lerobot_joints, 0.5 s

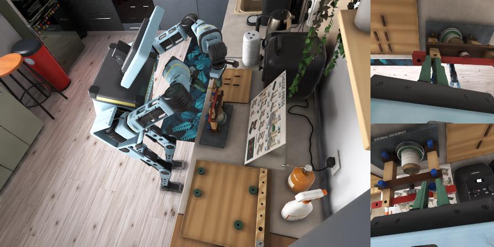R joints 134 -8 -97 108 -107 97 -57, 408 91 1095, 68 -10 -73, 14 99 0, 17. L joints 130 23 -94 90 109 -94 -133, 494 88 1128, 0 0 -100, -33 -95 0, 7. Torso joints 459. Base. Camera 570 -783 2028, -21 55 -81, 98 12 -17
{"right_j1.pos": 133.7, "right_j2.pos": -7.9, "right_j3.pos": -97.3, "right_j4.pos": 107.6, "right_j5.pos": -107.2, "right_j6.pos": 96.9, "right_j7.pos": -57.3, "right_grip.pos": 15, "left_j1.pos": 130.2, "left_j2.pos": 23.3, "left_j3.pos": -93.8, "left_j4.pos": 89.5, "left_j5.pos": 108.6, "left_j6.pos": -94.2, "left_j7.pos": -132.8, "left_grip.pos": 7, "t1.pos": 458.9, "forward.pos": 0.0, "left.pos": 0.0, "turn_left.pos": 0.0}

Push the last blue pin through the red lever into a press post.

{"right_j1.pos": 134.8, "right_j2.pos": 9.7, "right_j3.pos": -95.5, "right_j4.pos": 128.5, "right_j5.pos": -103.4, "right_j6.pos": 98.5, "right_j7.pos": -53.4, "right_grip.pos": 0, "left_j1.pos": 133.1, "left_j2.pos": 22.2, "left_j3.pos": -96.0, "left_j4.pos": 88.4, "left_j5.pos": 111.3, "left_j6.pos": -93.0, "left_j7.pos": -106.6, "left_grip.pos": 24, "t1.pos": 460.0, "forward.pos": -0.1, "left.pos": 0.0, "turn_left.pos": 0.0}
